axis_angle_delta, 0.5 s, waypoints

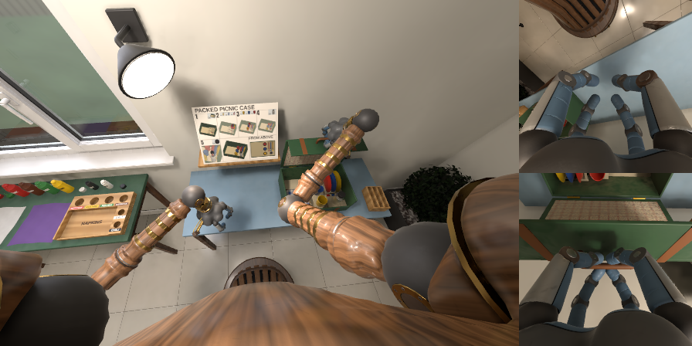R 690 -451 483, 52 -1 -86, 62 70 36, 14, tips 0 -19 176, 17 -2 175, -1 15 174, -15 1 173. L 403 146 287, -1 -18 -98, -25 95 -17, 40, tips 0 30 179, 29 0 179, 0 -29 179, -29 0 179. Base. Camera 108 -8 1146, 53 -7 -84, -13 -99 0

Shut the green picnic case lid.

right position: -4.4 0.0 -0.7; rotation: -0.01 -1.00 0.00 6.6; gripper: 0.0; thumb: -0.1 1.6 -1.0; index: -2.0 1.6 -1.4; middle: 1.5 -1.8 -1.3; ring: 1.3 -1.6 -0.9
left position: 0.0 0.0 0.0; rotation: -0.76 -0.65 0.01 0.1; gripper: 4.0; thumb: 0.0 0.0 0.0; index: 0.0 0.0 0.0; middle: 0.0 0.0 0.0; ring: 0.0 0.0 0.0
base: 0.0 0.0 0.0
